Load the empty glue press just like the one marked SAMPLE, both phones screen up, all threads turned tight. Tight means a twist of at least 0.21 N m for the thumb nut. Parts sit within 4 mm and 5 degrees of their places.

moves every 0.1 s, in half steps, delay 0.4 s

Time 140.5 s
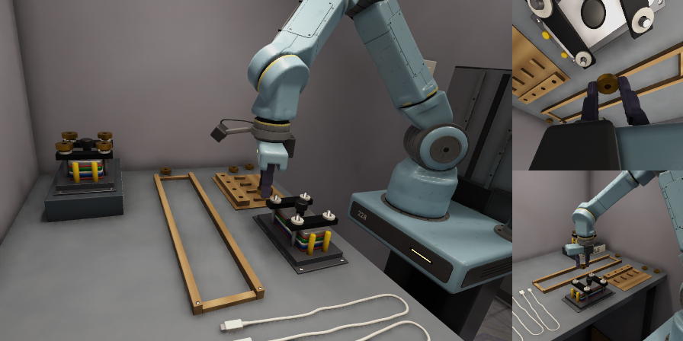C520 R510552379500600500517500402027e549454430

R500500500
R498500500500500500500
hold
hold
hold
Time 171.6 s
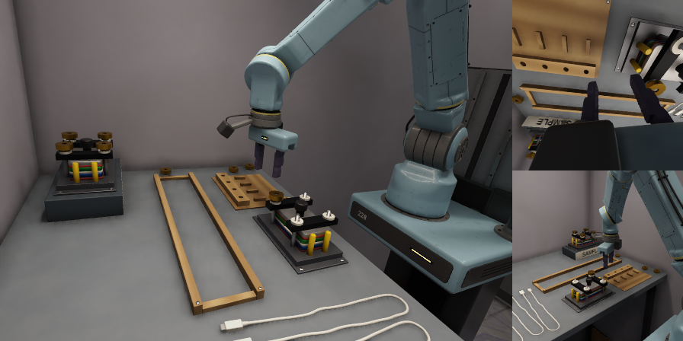C520 R506554407502600503577500437043e566448397

R459524598504410500500
R461526598504410502500
R467526582504424504500
R474530562502444502500
R484524534502468502500
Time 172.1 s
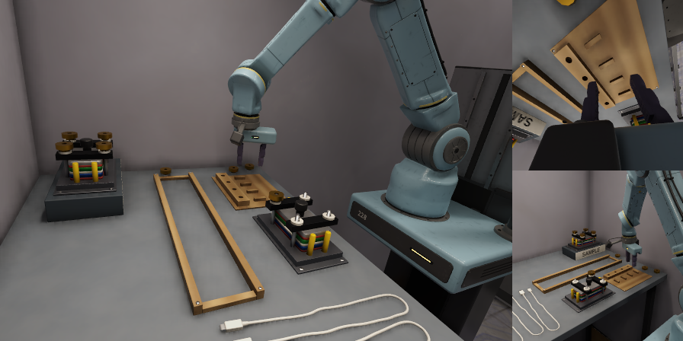C520 R495561434499600507599500517043e552453417

R494512512502486502500
hold
hold
hold
hold
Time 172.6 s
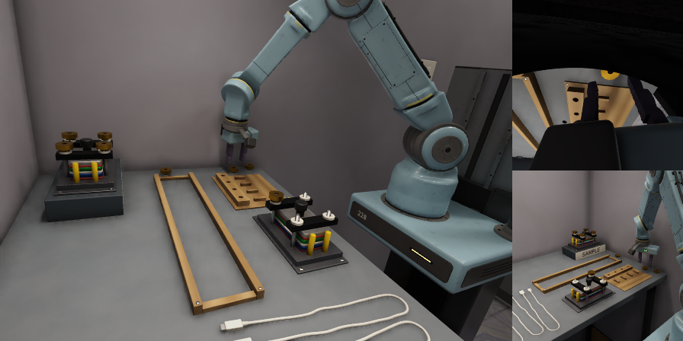C520 R487568454493599507571500571040e545458435

R500514502
R500528502498502498500
R498532502
R498526504500500500500
R504514504
R506506506
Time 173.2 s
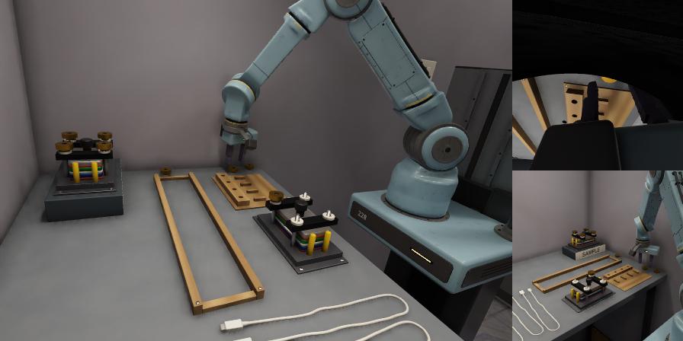C520 R487569454492599507570500572040e544459435

R504500504
hold
hold
R500500500500500500479
hold
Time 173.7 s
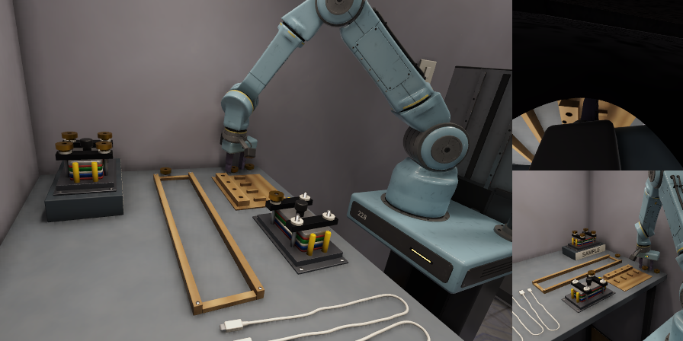C520 R487575455493599507570500571040e541462437

hold
hold
hold
hold
hold
hold
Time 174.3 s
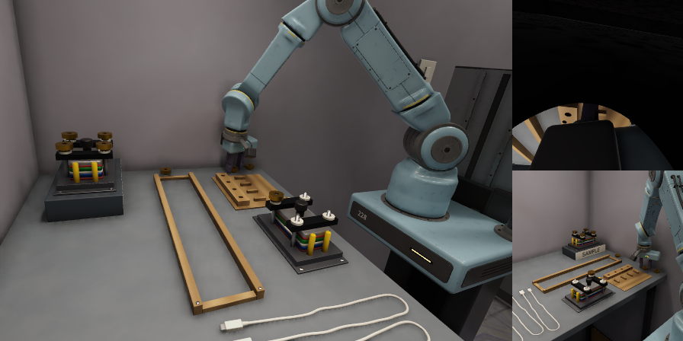C520 R487575455493600507570500571029e541462437

R500488500
R502476496500494500500
R514466472500468500500
R526464448500438500500
R534468436500414500500
R537478434500400500500
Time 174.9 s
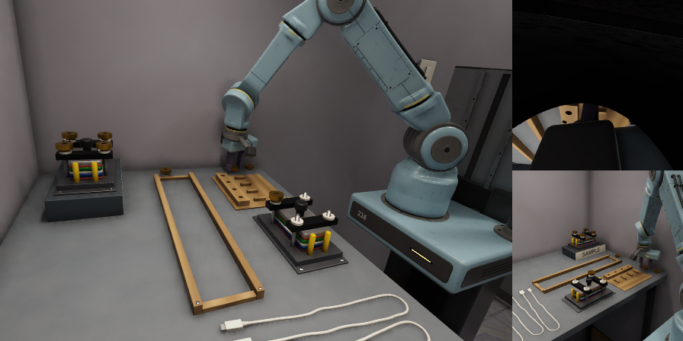C520 R487573455493600507570500572029e542461437

R536482436500396500500
R534482438498398500500
R536482436498396498500
R536484438500396498500e522490528
R534484438500396500500
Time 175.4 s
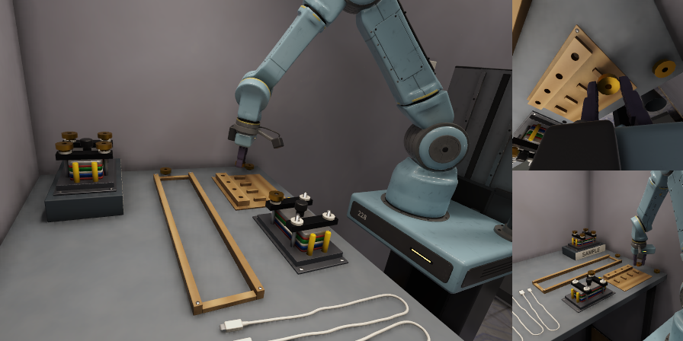C520 R496565439490599500495500600029e553451439

R536484440498398500500
R536482438498398500500
R536482440498396500500
R536484440500396500500
R536484440500396500500
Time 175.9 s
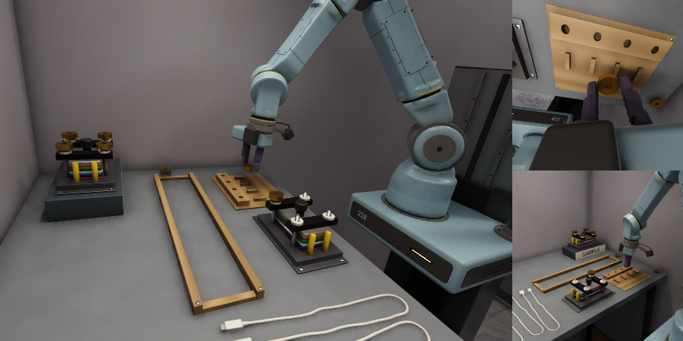C520 R505561423494600492419500558029e559448445

R536482438498396498500
R536484442498398498500
R534484444500398500500
R534484442500398500500
R536486440500396500500
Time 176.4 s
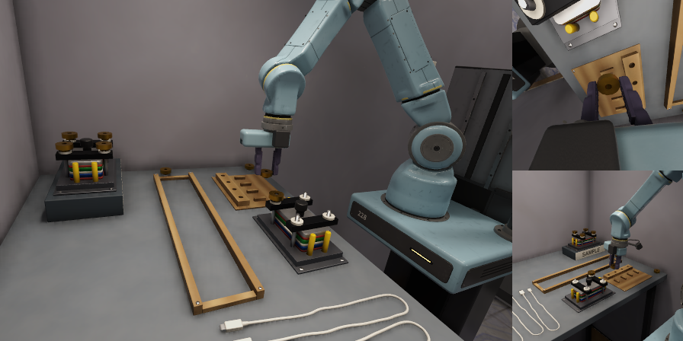C520 R516556407503600491407500463029e560448447

R534488442500396498500
R534488442500398498500
R532488442498398498500
R534488442498396500500
R532492446500402500500e474516474
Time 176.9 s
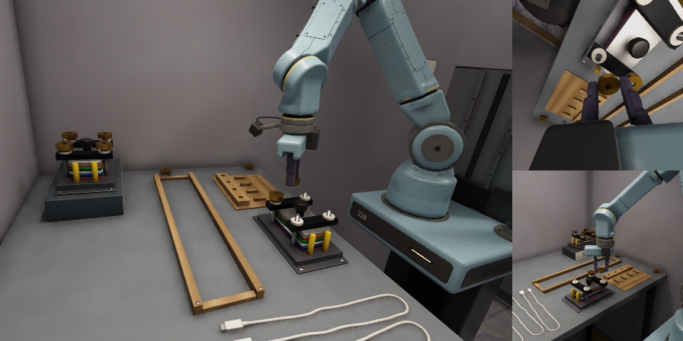C520 R526552391509600499480501402029e557449445

R526504454500420500500
R516516466500442498500
R510514484500470498500
hold
hold
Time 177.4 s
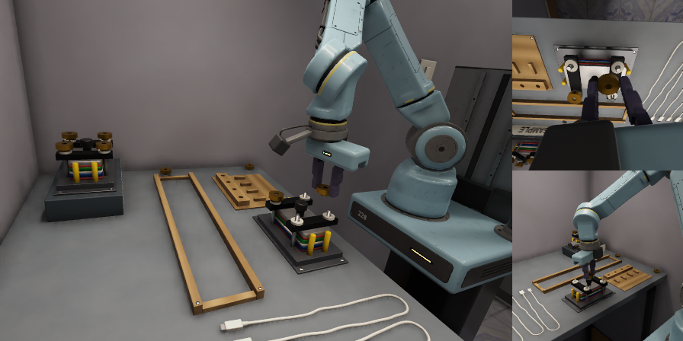C520 R535549375507600507569500427029e551453439

hold
hold
R500500500
hold
hold
R500510502
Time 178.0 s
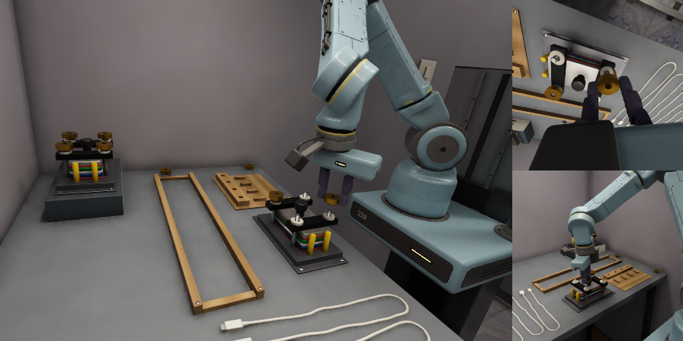C520 R537551372506599508581500442029e547456435

R500518502
R500518500
R500514500
R500514500
R500512500
R500506500
hold
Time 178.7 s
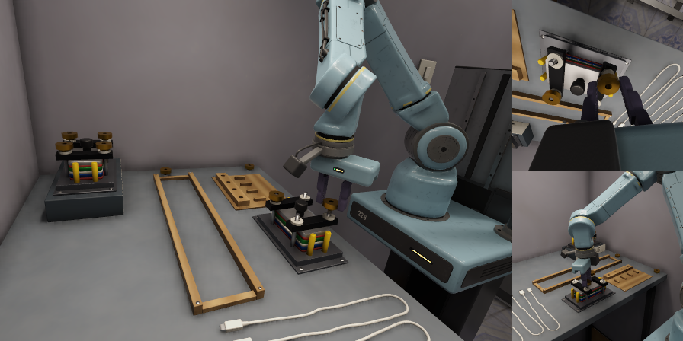C520 R537555372506599508581500442029e545457434

hold
R504500504500546500500
R510500508500592500500
R512500506502610500500
R514500504502610500500
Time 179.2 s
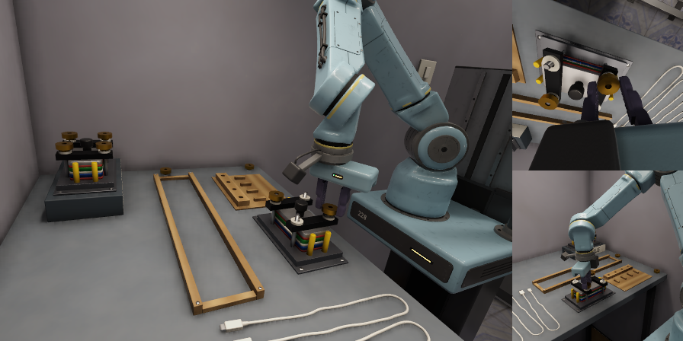C520 R537557372506599508581500442029e544458434

R514500502502610500500e544464480
R514500498502608502500e550462472
R514500496502610502500e546468472
R512500494502610500500e542472470
R510500490502608500500
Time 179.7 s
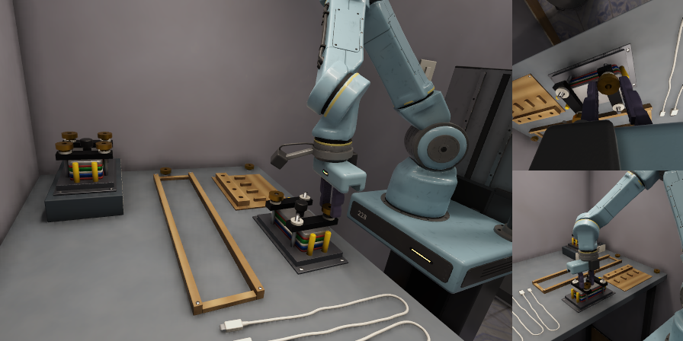C520 R539557374511599502518500402029e550453434

R508500488502606500500
R506500488500604500500
R502500488500602500500
R500500488500600500500
R498500488500600500500
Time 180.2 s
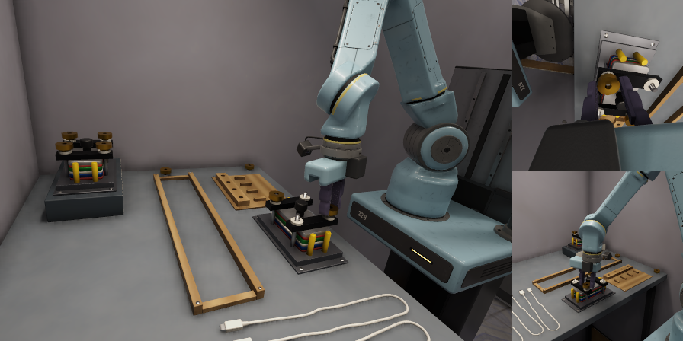C520 R543557372507599492424500435029e562445426

R496500488502600500500
R494500488502600500500
R492500490500598500500
R490500492500602500500
R488500494500604500500
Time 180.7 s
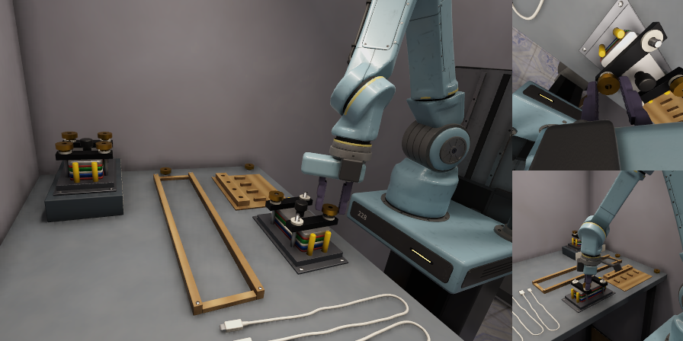C520 R543557369497599490403500526029e572441415

R486500496500606500500
R486500500500610500500
R486500502500614502500
R486500506500616502500
R488500508500614500500e504508472
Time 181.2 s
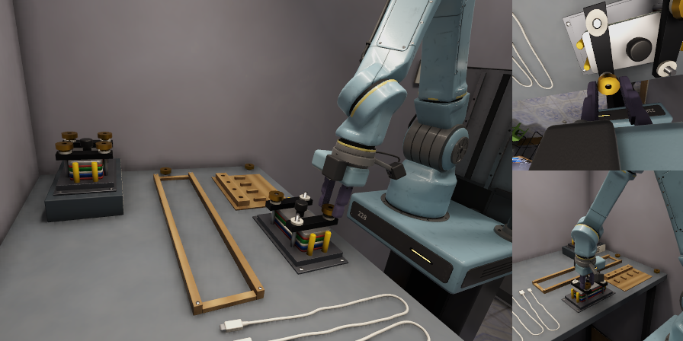C520 R541557366490599497467500594029e579440403

R490500510500614500500e502510476
R492500512500616500500e504510474
R496500514500614502500e504508476
R498500514500616502500e504508478
R502500514500614502500
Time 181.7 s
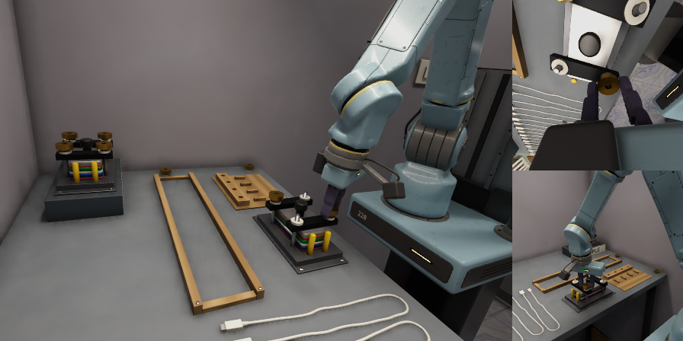C520 R538557367492599507568500574029e583442393

R504500512500614502500
R508500512500614502500
R508500508500596502500
R504500504500550500500
R500500500500514500500
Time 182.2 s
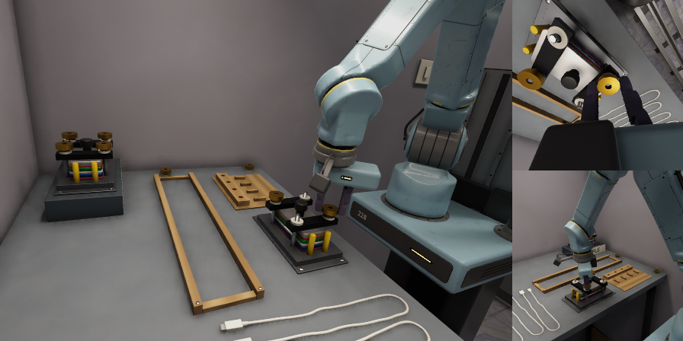C520 R537557371503599510596500472029e584445387

hold
hold
R500500500500500500514
hold
hold
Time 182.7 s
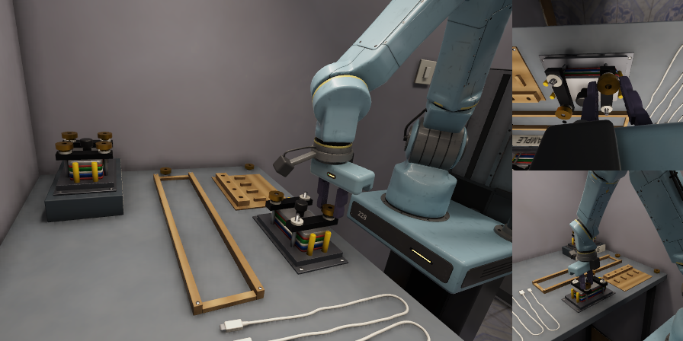C520 R538557373508599506558500419029e586445384

hold
R498500500500492500500
R492498504500476500500
R488498504498454502500
R488500496494422504500
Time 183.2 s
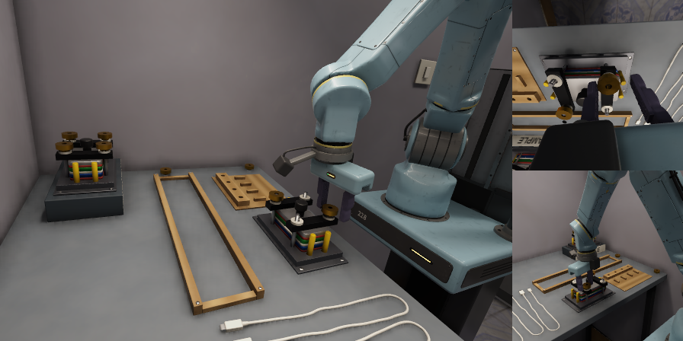C520 R538557373508599506558500418043e586445384

R490502486490400504500
R492502482488392504500
R496502480488390502500
R500500480494390500500
R504500480498390500500
